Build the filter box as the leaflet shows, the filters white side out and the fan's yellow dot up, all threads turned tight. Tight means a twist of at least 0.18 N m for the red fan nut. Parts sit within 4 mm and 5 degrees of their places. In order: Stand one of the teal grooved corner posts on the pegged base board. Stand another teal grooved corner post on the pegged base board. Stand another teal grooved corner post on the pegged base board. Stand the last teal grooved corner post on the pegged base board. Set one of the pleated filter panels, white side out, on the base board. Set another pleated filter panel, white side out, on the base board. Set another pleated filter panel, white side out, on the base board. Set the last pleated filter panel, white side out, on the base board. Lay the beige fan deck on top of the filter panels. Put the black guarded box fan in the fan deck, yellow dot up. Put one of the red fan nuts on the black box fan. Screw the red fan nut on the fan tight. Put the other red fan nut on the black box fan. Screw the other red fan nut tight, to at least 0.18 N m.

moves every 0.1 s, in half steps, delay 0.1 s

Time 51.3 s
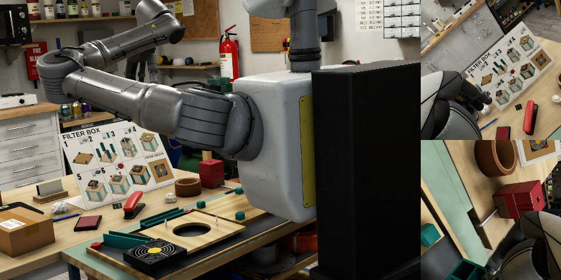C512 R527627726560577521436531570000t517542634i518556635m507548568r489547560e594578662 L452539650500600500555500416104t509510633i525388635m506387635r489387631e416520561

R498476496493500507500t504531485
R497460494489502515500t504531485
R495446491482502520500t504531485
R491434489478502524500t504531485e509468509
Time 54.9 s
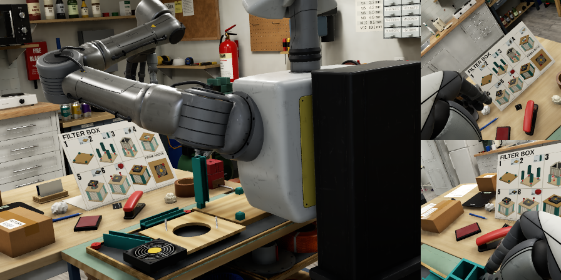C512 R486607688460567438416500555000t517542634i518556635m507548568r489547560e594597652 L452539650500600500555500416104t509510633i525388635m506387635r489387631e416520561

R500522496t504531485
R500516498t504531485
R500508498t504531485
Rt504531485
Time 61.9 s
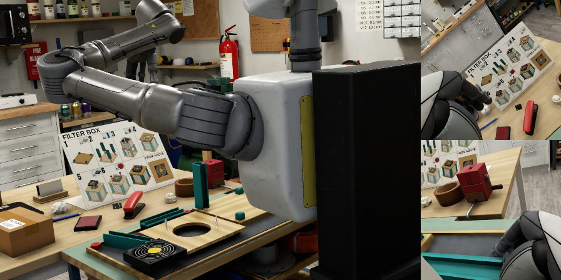C512 R561643731449567446434511575019t515527634i516575636m507547580r489543571e610587656 L452539650500600500555500416104t509510633i525388635m506387635r489387631e416520561

Rt500501500i500499500
Rt500508498i501491498m500500498r500500499
Rt501517496i502483495m500500496r500500497
Rt502523493i504477492r500500497
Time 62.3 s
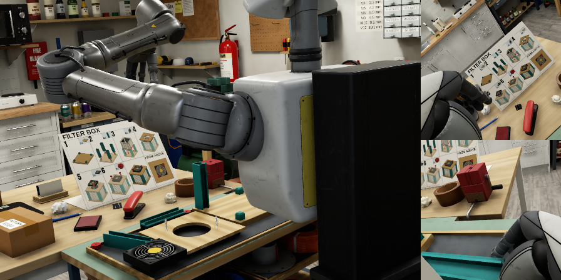C512 R561643731449567446434511575013t515530634i516571635m507547579r489543571e610587656 L452539650500600500555500416104t509510633i525388635m506387635r489387631e416520561

Rt501519494i503483494m500500496r500500497
Rt501513496i502489497m500500497r500500497
Rt500512496m500500497r500500497
R501494494t500512497m500500497r500500497
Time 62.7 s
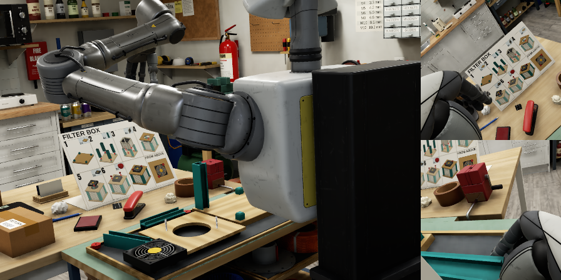C512 R561643731449567446434511575012t515530634i517570635m507547574r489543566e610588656 L452539650500600500555500416104t509510633i525388635m506387635r489387631e416520561

R501490494t500513497i501489497m500500497r500501497
R501482494t501513497m500500497r500501497
R498470496t501513497m500500497r500501497
R498458496t501513497m500501497r500501498e518490500
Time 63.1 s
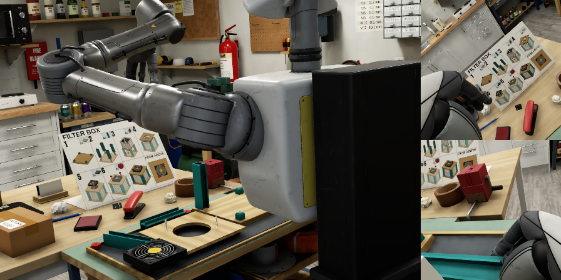C512 R561641731449567446434511575012t515530634i517570635m507547571r489544563e612588655 L452539650500600500555500416104t509510633i525388635m506387635r489387631e416520561

R501450494t501513497e522488500
R501450494t501514496i502487497m500501499r499502499
R498460496t501517495i502484495
R500476496t501521494i503481494
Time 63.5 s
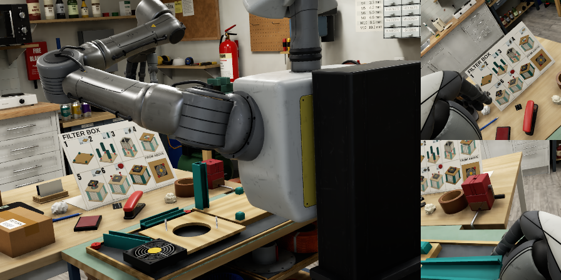C512 R561633731449567446434510575013t515530634i516570635m507548568r489546561e618587654 L452539650500600500555500416104t509510633i525388635m506387635r489387631e416520561

R500488496t502524492i504478492
Rt502526490i504475490
R498496496t503529489i505472489
Rt503529489
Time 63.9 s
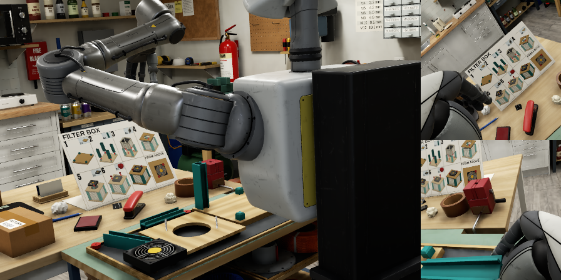C512 R561631731449567446434511575012t515531633i516570635m507548568r488547560e618586654 L452539651500600500555500416104t509510633i525388635m506387635r489387631e416520561

R498488496t503529489
R500474496t502528489
R500452496t503528489
R500428496t503528489
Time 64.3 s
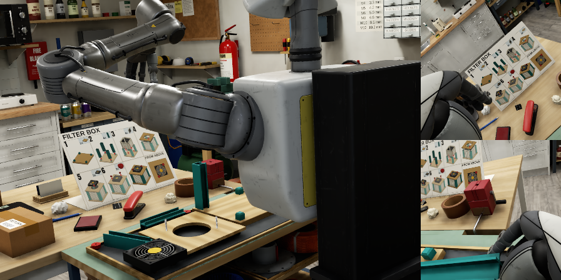C512 R561628731449567446434511575011t516532633i521570635m507548568r488547560e620586654 L452539651500600500555500416104t509510633i525388635m506387635r489387631e416520561

R500408496t503528489i500472488
R498398496500498500500t504528489
R496400498502494496500t504528489
R492414495507488493500t504528489
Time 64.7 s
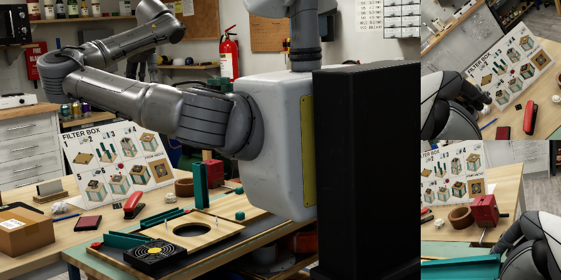C512 R561612731450567446434511575011t516532633i519570635m507548568r488547560e624581654 L452539650500600500555500416104t509510633i525388635m506387635r489387631e416520561

R487434493513482489500t504528489
R483452490515476487500t504528489
R477462486519472486500t504528489i503473489
R471468483522472484500
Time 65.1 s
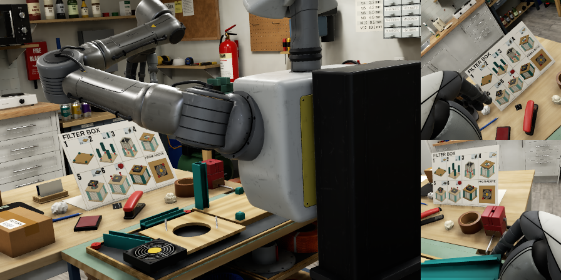C512 R558598730464576446425510565011t516532633i518570635m507548568r488547560e621572659 L452539650500600500555500416104t509510633i525388635m506387635r489387631e416520561

R468474481521472486500
R466478481521472486500
R464480479523472488500t505529489
R464482479523472490500
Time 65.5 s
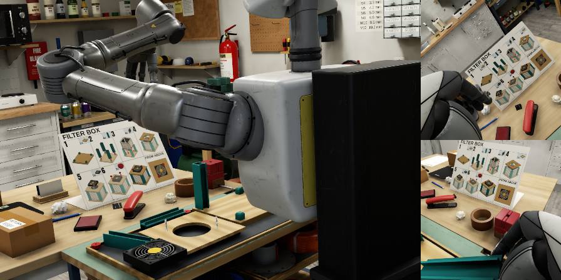C512 R553594727483587454414510551011t515532633i516570635m507548568r488547560e617569661 L452539650500600500555500416104t509510633i525388635m506387635r489387631e416520561

R464486479523472490500t504529489
R464488477525472490500t504529489
R464488477525472494500t504529489e486494505
R464492477525472494500t504529489
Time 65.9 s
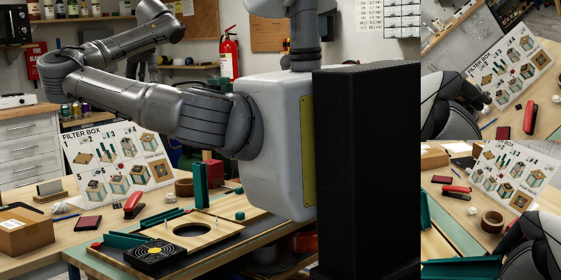C512 R546592724497595468406508534011t515532633i516570635m507548568r488547560e614568662 L452539650500600500555500416104t509510633i525388635m506387635r489387631e416520561

R464492477524472496500t504529489
R464494475526472498500t504529489
R466496477526472498500t504529489
R466498475526472498500t504529489
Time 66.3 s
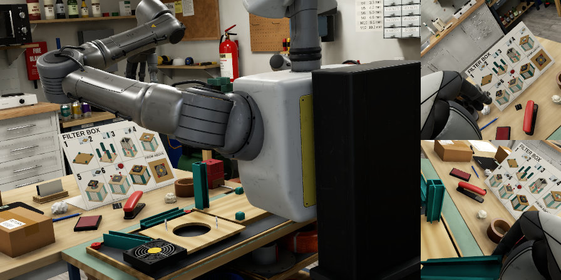C512 R539591721504599487401506516011t515532633i516570635m507548568r488547560e613569662 L452539650500600500555500416104t509510633i525388635m506387635r489387631e416520561

R466500477524472500500t504529489
R468500477524472502500t504529489
R468502477526472504500t504529489
R468504475526472506500t504529489
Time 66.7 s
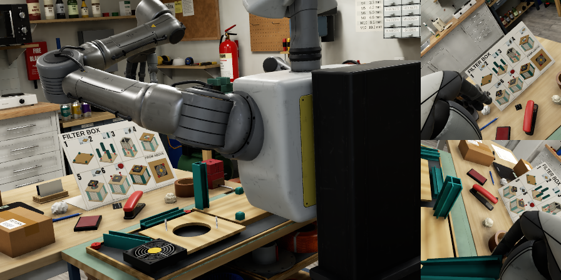C512 R532592717505600506400505497011t515532633i516570635m507548568r488547560e613571661 L452539650500600500555500416104t509510633i525388635m506387635r489387631e416520561

R470508475526472506500t504529489
R470510477526472506500t504529489
R472512477525472508500t504529489
R474514480523472510500t504529489
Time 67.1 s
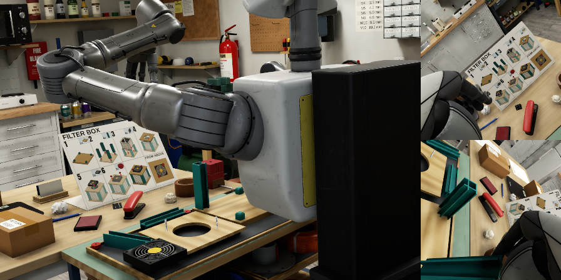C512 R525594714498597525403503477011t515532633i516570635m507548568r488547560e614576659 L452539650500600500555500416104t509510633i525388635m506387635r489387631e416520561

R476516482523472512500t504529489
R478522482523472512500t504529489
R483524484521474512500t504529489
R489526487519476512500t504529489
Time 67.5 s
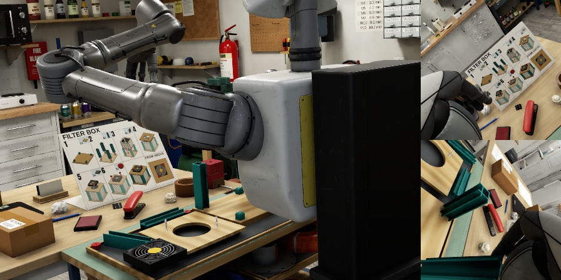C512 R520598711484591539409501459011t515532633i516570635m507548568r488547560e616582657 L452539650500600500555500416104t509510633i525388635m506387635r489387631e416520561

R493520489515480511500t504529489
R497516494511486509500t503522493i504480493m500501499
R498508496508492505500t502513497i502488497r500501499
Rt501511497i501489497
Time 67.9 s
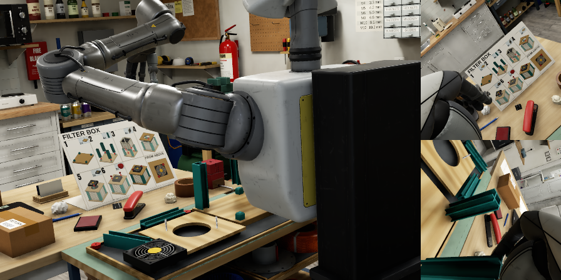C512 R518602710472585545415500447012t515531633i517570635m507549567r488547560e618586654 L452539650500600500555500416104t509510633i525388635m506387635r489387631e416520561

hold
Rt502516495i502486496r500499500
Rt503519494i503483495
Rt503522493i503480493
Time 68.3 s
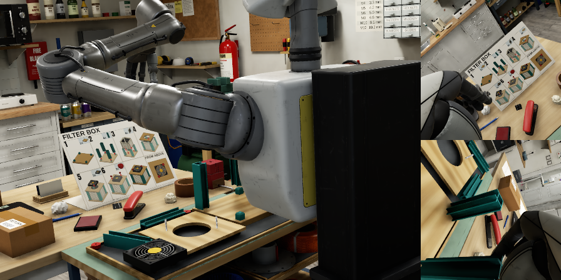C512 R518602710472585545415500447013t515531633i517570635m507549567r488547559e618586654 L452539650500600500555500416104t509510633i525388635m506387635r489387631e416520561

Rt503525491i503477491
R500498498t503528490i504474490
Rt504529489i505473490
Rt504529489
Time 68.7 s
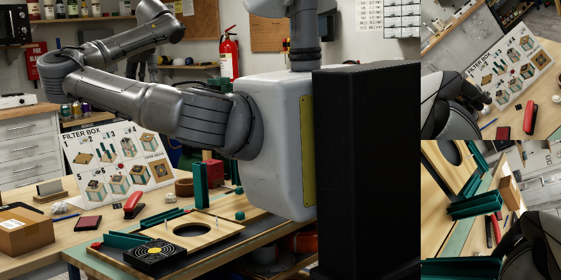C512 R518602710472585545415500447012t515531633i516570634m507549567r488546560e618586654 L452539650500600500555500416104t509510633i525388635m506387635r489387631e416520561

Rt504529489
Rt504529489i503473489
R500498496t504529489
R500500496500502502500t504529489
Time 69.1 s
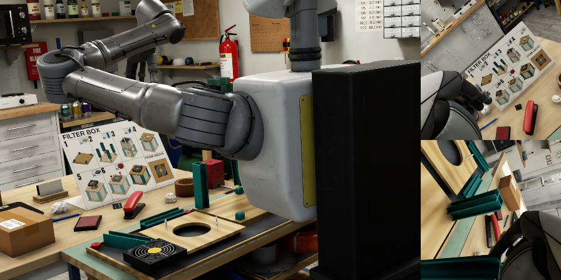C512 R518603710472585545415500447012t516532633i522570635m507549567r488546560e618586654 L452539650500600500555500416104t509510633i525388635m506387635r489387631e416520561

R500502496501504506500t504528489i498472488
R503506494503504508500
R503510494503504508500
R500514496501502506500t505529489i505474490
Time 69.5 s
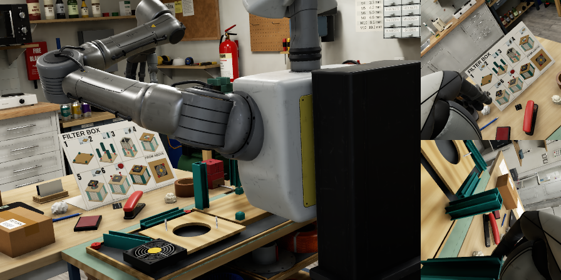C512 R518604710470583546414498449012t515531633i516570635m507549567r488546560e619588653 L452539650500600500555500416104t509510633i525388635m506387635r489387631e416520561

R498516496
R498522496
R500526496
R500522498
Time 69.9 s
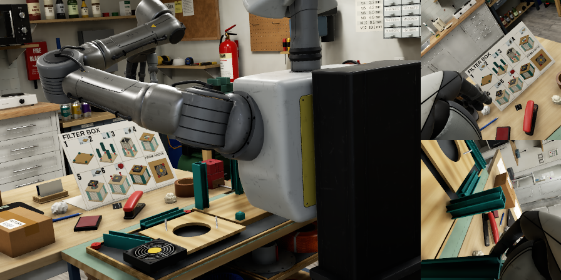C512 R518608710468582547414495449012t516532633i519570635m507549567r488546560e620592650 L452539650500600500555500416104t509510633i525388635m506387635r489387631e416520561

R500514498
hold
R500500496
Rt505526491i501476491
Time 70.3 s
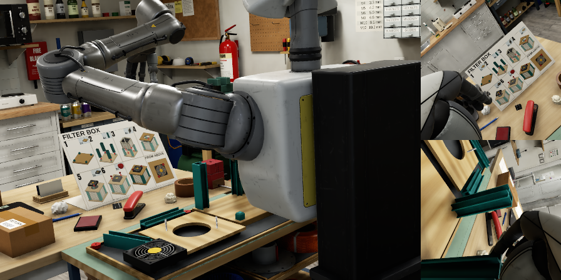C512 R518611710468582547414495449012t516532633i519570635m507549567r488546560e620593650 L452539650500600500555500416104t509510633i525388635m506387635r489387631e416520561

Rt505521493i500480493
Rt506525491i502478492
Rt506525491 Li499500500m500507500r500502500
Rt506525491 Li496500500m499528494r499521500
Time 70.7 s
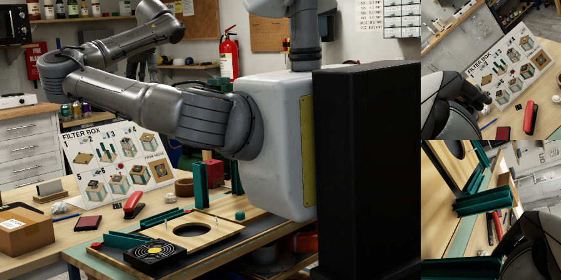C512 R518611710468582547414496449012t515531633i517570635m507549567r488546560e620593650 L452539650500600500555500416104t509510633i525388635m506388635r489387631e416520561

Rt506525491 Li493500500m499553474r499555485
Li493500500m500553451r500562458
Lr501541445
Lr502513459
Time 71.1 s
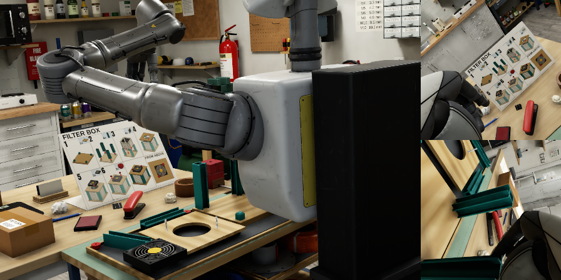C512 R518611710468582547414496449012t515531633i517570635m507549567r488546560e620593650 L452539650500600500555500416075t509510633i517389635m506449596r488452601e416520561

Lm501502492
Lm501501494
Lr500500498
Rt506528490i504475491 Lm500500498
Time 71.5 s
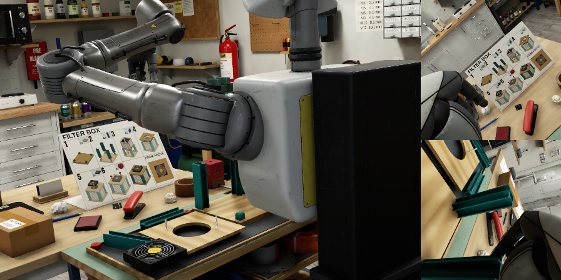C512 R518611710468582547414496449012t515531633i517570635m507549567r488546560e620593650 L452539650500600500555500416073t509510633i516388634m507453581r490456572e416520561

Rt506529489i504473490
hold
Rt506529489
hold
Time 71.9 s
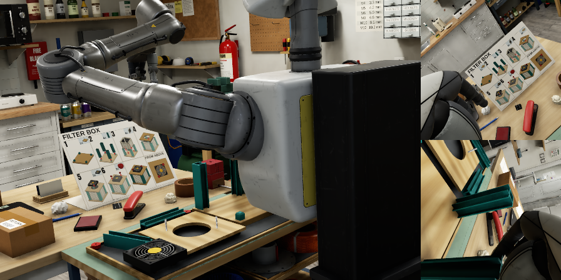C512 R518611710468582547414496449012t515531633i516570635m507549567r488546560e620593650 L452539650500600500555500416073t509510633i516388634m507453580r489456571e416520561

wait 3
Rt504518495i503483495
Rt501503499i501497499
Rt500499500i500501500
hold
hold
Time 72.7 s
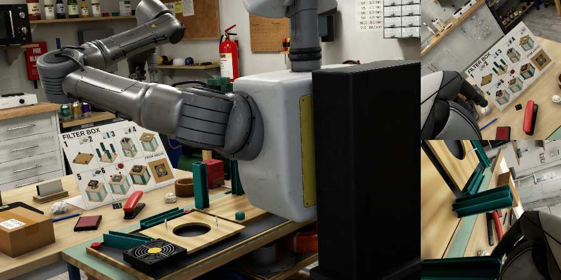C512 R518611710468582547414496449015t515529634i516572635m507549567r488546560e620593650 L452539650500600500555500416073t509510633i516388634m507453580r489456571e416520561

Rt500499500i500501500
Rt500497500i500504500
Rt499492500i500508500m500499505r500498505
Rt499494500m500497508
Ri500503500m499499509r501499506
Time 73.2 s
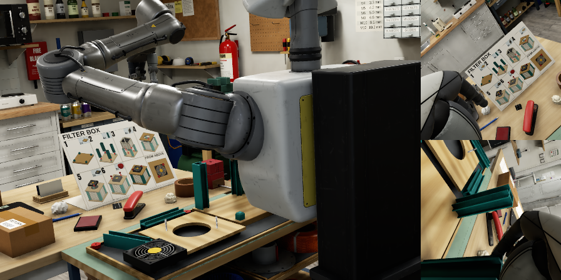C512 R518611710468582547414495449023t514524634i516578635m507548570r489545562e620593650 L452539650500600500555500416073t509510633i516388634m507453580r489456571e416520561

R498494498m499500506r501499506 L496504496500500498500t501495501i500508502
R498486498m500500505r500499506 L492518497501498494500t501492501i500511502
R500470498m500500502r500499504 L484540497499496490500t502490501i500513501
R500448498m500500502 L476568498498492482500t502490500i500511500
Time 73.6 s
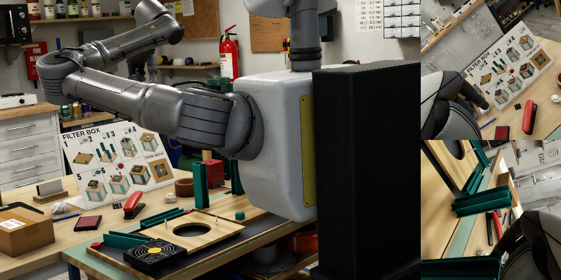C512 R518610710468582547414495449025t514522634i516580635m507547579r489543570e620592650 L451542651503600500556498417062t510503634i516397636m507453580r489456571e414523560

R498438496t500500501 L472590497498490476500t502491500i500509500
R498444496 L472606497499488472500t502491500i500509500
R500460498 L474612496499488472500t502491500i500510500
R500478498 L476614496499488472500t502490500i500510500e480576474
